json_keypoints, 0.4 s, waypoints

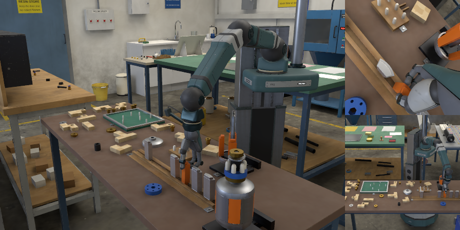R 531 -469 78, 37 -47 -80, -49 63 -60, 12, tips 18 52 119, 24 78 98, 4 80 104. Base. Camera 1526 -570 569, -95 7 -29, 8 100 -2
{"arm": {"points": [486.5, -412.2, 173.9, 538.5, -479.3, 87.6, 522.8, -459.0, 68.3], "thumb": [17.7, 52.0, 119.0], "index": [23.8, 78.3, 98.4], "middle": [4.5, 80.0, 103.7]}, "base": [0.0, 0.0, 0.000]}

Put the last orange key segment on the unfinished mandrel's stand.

{"arm": {"points": [487.9, -411.5, 219.4, 536.4, -475.2, 129.5, 526.7, -462.5, 117.5], "thumb": [19.1, 62.9, 113.0], "index": [23.7, 76.6, 98.7], "middle": [4.5, 78.5, 104.0]}, "base": [-0.1, 0.0, 0.000]}
